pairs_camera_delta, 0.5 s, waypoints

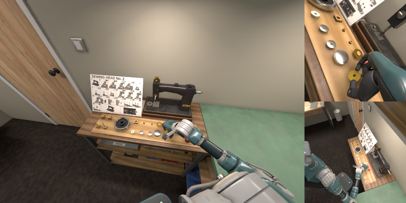R 99 213 690, 0 72 69, -44 -62 65, 15, tips 18 26 107, 18 66 108, 6 45 65, -10 42 58, -22 41 53. Base. Head -21 44. Camera 654, 0 -72 -69

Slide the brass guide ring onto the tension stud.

position x=+1 y=+6 z=+7 grip=-15 thumb thumb_x=+0 thumb_y=+3 thumb_z=-2 index index_x=+1 index_y=-6 index_z=-2 middle middle_x=+0 middle_y=+0 middle_z=+0 ring ring_x=+0 ring_y=+0 ring_z=+0 little little_x=+1 little_y=+0 little_z=+1 | base forward=+0 left=+0 turn_left=+0.0
